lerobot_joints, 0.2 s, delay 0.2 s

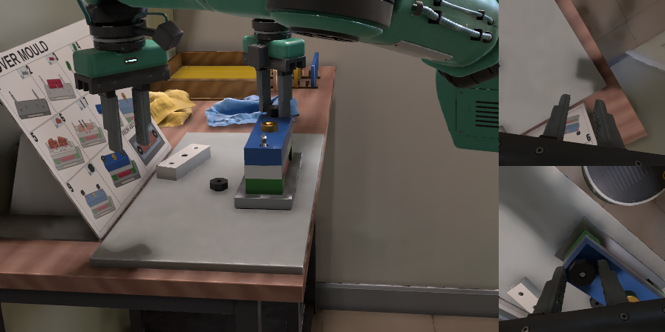R joints 99 6 -92 105 -81 86 -146, 431 102 976, -1 1 -100, -91 42 1, 40. L joints -25 108 29 111 106 -86 3, 480 468 1024, 0 0 -100, 44 90 0, 30. Torso joints 578. Base. Camera -40 1187 1298, 41 -85 -34, -91 -42 -3
{"right_j1.pos": 99.4, "right_j2.pos": 5.8, "right_j3.pos": -91.7, "right_j4.pos": 104.9, "right_j5.pos": -81.1, "right_j6.pos": 86.2, "right_j7.pos": -146.4, "right_grip.pos": 36, "left_j1.pos": -25.1, "left_j2.pos": 108.0, "left_j3.pos": 28.9, "left_j4.pos": 111.0, "left_j5.pos": 106.1, "left_j6.pos": -86.4, "left_j7.pos": 2.9, "left_grip.pos": 27, "t1.pos": 578.2, "forward.pos": 0.0, "left.pos": 0.0, "turn_left.pos": 0.0}

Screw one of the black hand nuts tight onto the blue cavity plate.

{"right_j1.pos": 99.4, "right_j2.pos": 5.8, "right_j3.pos": -91.7, "right_j4.pos": 104.9, "right_j5.pos": -81.0, "right_j6.pos": 86.2, "right_j7.pos": -146.4, "right_grip.pos": 0, "left_j1.pos": -25.2, "left_j2.pos": 108.0, "left_j3.pos": 28.9, "left_j4.pos": 111.0, "left_j5.pos": 106.1, "left_j6.pos": -86.3, "left_j7.pos": 2.9, "left_grip.pos": 27, "t1.pos": 578.2, "forward.pos": 0.0, "left.pos": 0.0, "turn_left.pos": 0.0}
